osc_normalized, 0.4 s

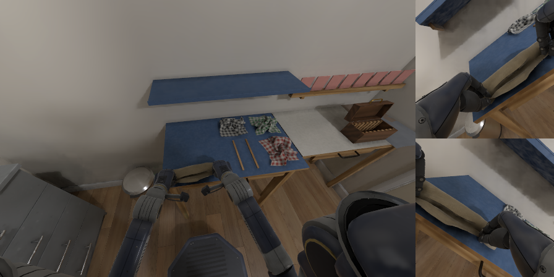R 416 -95 821, 23 9 -97, 97 7 24, 0, tips 16 44 125, 21 55 127, 3 51 126, -12 47 122, -28 50 109. L 406 106 821, 24 -9 -97, -97 7 -24, 0, tips 16 -42 125, 22 -55 127, 4 -48 126, -13 -47 121, -28 -49 109. Base. Head -9 49. Camera 109 -12 1442, 65 -10 -75, -15 -99 0

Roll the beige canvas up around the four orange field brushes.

[0.000, 0.000, 0.000, 0.000, 0.000, 0.000, 1.00, 0.000, 0.000, 0.000, 0.000, 0.000, 0.000, 0.000, 0.000, 0.000, 0.000, 0.000, 0.000, 0.000, 0.000, 0.000, 0.000, 0.000, 0.000, 0.000, 0.000, 0.000, 1.00, 0.000, 0.000, 0.000, 0.000, 0.000, 0.000, 0.000, 0.000, 0.000, 0.000, 0.000, 0.000, 0.000, 0.000, 0.000, 0.000, 0.000, 0.000, 0.000, 0.000]
